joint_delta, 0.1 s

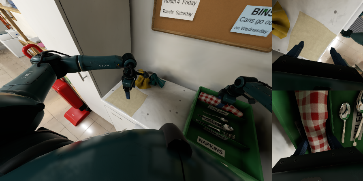R joints 67 36 -77 42 75 -69 -68, 610 -392 50, 12 -4 -99, -96 27 -12, 67. L joints 76 42 -89 100 -101 84 -30, 458 174 133, -1 -1 -100, -100 -2 1, 90. Torso joints 506. Base. Camera 104 24 581, 62 20 -75, 31 -95 0

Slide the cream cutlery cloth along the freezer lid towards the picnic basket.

R509512501526497480513511 L500501500500500500500500 B500500500
